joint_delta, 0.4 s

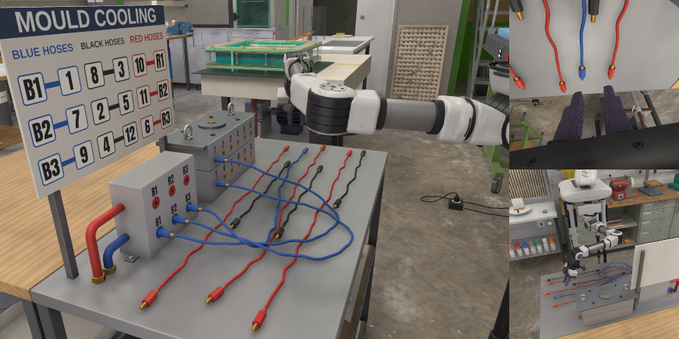R joints -24 93 84 92 -98 -67 8, 774 -309 139, 12 -47 -87, 97 25 0, 25. Torso joints 588. Base. Camera 424 891 489, 35 -85 -38, -93 -38 -2

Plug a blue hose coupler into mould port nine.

R610438524396503511640500 T504 B500500500
